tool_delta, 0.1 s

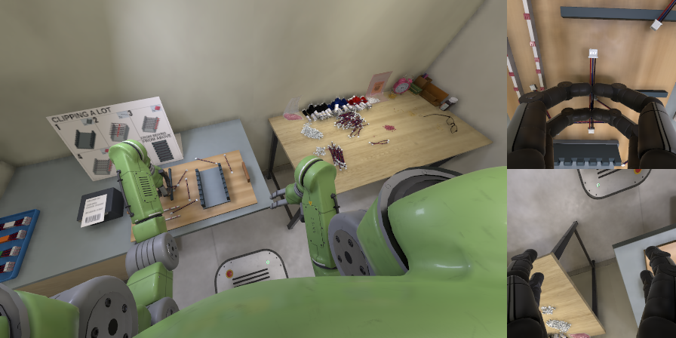R 149 600 228, 0 100 10, -100 0 3, 126, tips 18 -79 144, 18 78 144, -18 78 144, -18 -78 144. L -379 664 312, 0 100 1, -31 -1 95, 0, tips 18 8 131, 18 -8 130, -18 -8 130, -18 8 131. Base. Camera 713, 0 85 53, 100 0 0

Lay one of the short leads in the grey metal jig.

R500500500500500500500t500500500i500500500m500500500r500500500 L453476491501500500501t500497498i500504497m500505497r500495497
